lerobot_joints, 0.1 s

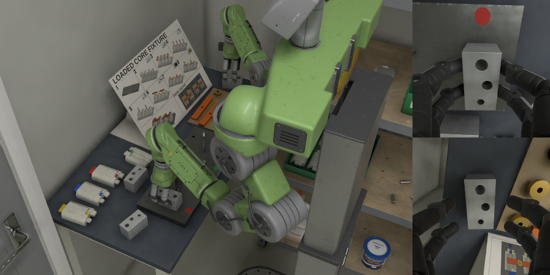R joints 44 25 25 54 132 132 -18, 462 -562 61, 0 1 -100, -28 96 1, 61, tips 18 -39 146, 18 38 147, -18 38 147, -18 -38 147. L joints -21 -42 78 68 47 -130 -21, 380 79 51, 0 0 -100, -1 100 0, 33, tips 18 24 146, 18 -25 146, -18 -25 146, -18 25 146. Torso joints 787. Base. Camera -235 961 1355, 34 -63 -70, -89 -46 -2
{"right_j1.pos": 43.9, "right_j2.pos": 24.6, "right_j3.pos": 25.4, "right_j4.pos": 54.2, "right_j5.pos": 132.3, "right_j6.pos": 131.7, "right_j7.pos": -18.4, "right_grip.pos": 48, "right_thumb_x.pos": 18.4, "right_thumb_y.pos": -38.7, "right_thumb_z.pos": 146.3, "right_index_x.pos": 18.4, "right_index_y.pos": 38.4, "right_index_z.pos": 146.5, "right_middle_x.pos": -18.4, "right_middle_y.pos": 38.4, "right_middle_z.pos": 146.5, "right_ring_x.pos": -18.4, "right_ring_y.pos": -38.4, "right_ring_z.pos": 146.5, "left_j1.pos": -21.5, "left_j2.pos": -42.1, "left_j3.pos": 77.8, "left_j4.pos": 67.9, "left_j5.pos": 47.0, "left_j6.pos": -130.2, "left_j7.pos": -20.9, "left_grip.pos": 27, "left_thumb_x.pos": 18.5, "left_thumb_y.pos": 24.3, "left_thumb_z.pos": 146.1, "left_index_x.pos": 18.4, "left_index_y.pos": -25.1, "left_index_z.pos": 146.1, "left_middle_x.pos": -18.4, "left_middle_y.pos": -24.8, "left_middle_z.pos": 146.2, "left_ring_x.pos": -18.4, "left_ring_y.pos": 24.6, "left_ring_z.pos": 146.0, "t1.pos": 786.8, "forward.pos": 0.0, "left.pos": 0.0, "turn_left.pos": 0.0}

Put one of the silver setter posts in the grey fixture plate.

{"right_j1.pos": 43.8, "right_j2.pos": 24.6, "right_j3.pos": 25.4, "right_j4.pos": 54.2, "right_j5.pos": 132.3, "right_j6.pos": 131.7, "right_j7.pos": -18.4, "right_grip.pos": 49, "right_thumb_x.pos": 18.4, "right_thumb_y.pos": -38.8, "right_thumb_z.pos": 146.3, "right_index_x.pos": 18.4, "right_index_y.pos": 38.9, "right_index_z.pos": 146.6, "right_middle_x.pos": -18.4, "right_middle_y.pos": 38.9, "right_middle_z.pos": 146.6, "right_ring_x.pos": -18.4, "right_ring_y.pos": -38.9, "right_ring_z.pos": 146.6, "left_j1.pos": -21.5, "left_j2.pos": -41.7, "left_j3.pos": 77.3, "left_j4.pos": 67.7, "left_j5.pos": 46.6, "left_j6.pos": -129.7, "left_j7.pos": -21.1, "left_grip.pos": 15, "left_thumb_x.pos": 18.4, "left_thumb_y.pos": -0.8, "left_thumb_z.pos": 135.6, "left_index_x.pos": 18.4, "left_index_y.pos": 9.2, "left_index_z.pos": 130.7, "left_middle_x.pos": -18.4, "left_middle_y.pos": 9.5, "left_middle_z.pos": 130.9, "left_ring_x.pos": -18.4, "left_ring_y.pos": -10.2, "left_ring_z.pos": 129.9, "t1.pos": 786.9, "forward.pos": 0.1, "left.pos": 0.2, "turn_left.pos": 0.0}
